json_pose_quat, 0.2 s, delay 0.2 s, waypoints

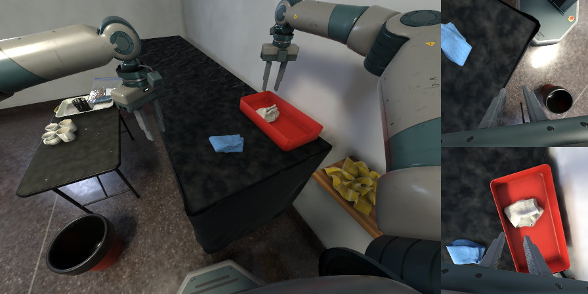R 741 -407 196, 2 1 -100, -21 -98 -1, 43. L 572 85 182, 0 0 -100, -75 66 0, 39. Base. Head -14 46. Camera 134 -21 523, 67 -17 -72, -25 -97 0
{"right": {"position": [0.741, -0.407, 0.196], "rotation": [0.004, -0.994, 0.108, -0.008], "gripper": 0.043}, "left": {"position": [0.572, 0.085, 0.182], "rotation": [0.001, -0.410, 0.912, 0.001], "gripper": 0.039}, "base": [0.000, 0.000, 0.000], "head": [-0.251, 0.799]}

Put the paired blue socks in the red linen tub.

{"right": {"position": [0.784, -0.426, 0.172], "rotation": [0.010, -0.957, 0.286, -0.039], "gripper": 0.031}, "left": {"position": [0.572, 0.086, 0.182], "rotation": [0.002, -0.409, 0.912, 0.003]}}
